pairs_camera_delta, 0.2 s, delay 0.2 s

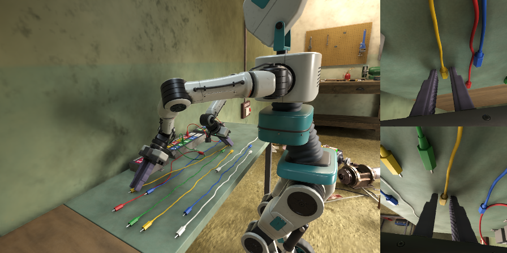R 230 99 1211, 56 51 65, -69 -15 71, 22. L -217 239 816, -44 85 -29, 72 14 -68, 22. Base. Camera 450, -7 -96 -27

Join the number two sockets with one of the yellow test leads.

R: position x=+0 y=+1 z=+0 rotation rx=-0.4 ry=+0.6 rz=+0.0 grip=-22 | L: position x=+0 y=+1 z=+0 rotation rx=+0.1 ry=+0.0 rz=+0.0 grip=-22 | base forward=+0 left=+0 turn_left=+0.0
